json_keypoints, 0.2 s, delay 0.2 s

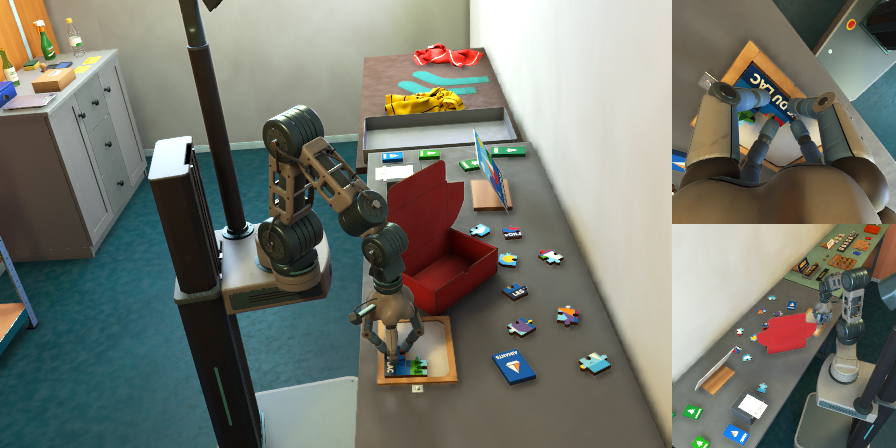R 264 -375 34, 0 0 -100, 20 98 0, 45, tips 0 -38 157, 19 0 158, 0 27 158, -24 0 158. Base. Camera 91 -1467 1022, 6 85 -52, 98 -14 -11
{"arm": {"points": [264.2, -374.8, 153.7, 257.7, -406.7, 33.7, 270.7, -342.8, 33.7], "thumb": [0.0, -37.6, 157.1], "index": [19.4, 0.0, 157.9], "middle": [0.0, 26.7, 158.0], "ring": [-23.7, 0.0, 157.7]}, "base": [0.0, 0.0, 0.000]}

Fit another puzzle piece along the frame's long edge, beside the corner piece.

{"arm": {"points": [264.2, -374.7, 153.8, 256.4, -413.1, 33.8, 272.0, -336.4, 33.8], "thumb": [0.0, -39.5, 157.2], "index": [39.6, 0.0, 157.5], "middle": [0.0, 39.8, 157.7], "ring": [-39.8, 0.0, 157.5]}}
